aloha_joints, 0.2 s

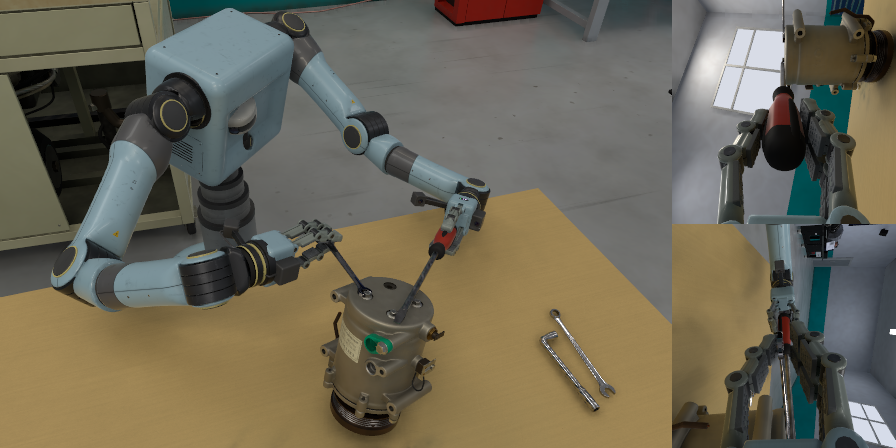R joints 38 65 95 132 -77 33, 528 -349 209, 32 91 -26, 8 25 96, 13. L joints 72 -20 31 96 -71 -3, 682 -192 154, 4 -96 27, 1 -27 -96, 30. Torso joints 201. Camera 851 -938 824, -35 67 -65, 88 47 1
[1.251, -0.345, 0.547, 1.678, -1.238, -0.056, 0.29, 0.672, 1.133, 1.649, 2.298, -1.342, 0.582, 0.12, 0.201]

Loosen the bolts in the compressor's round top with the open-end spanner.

[1.254, -0.344, 0.546, 1.674, -1.240, -0.054, 0.01, 0.658, 1.124, 1.681, 2.284, -1.303, 0.592, 0.13, 0.201]
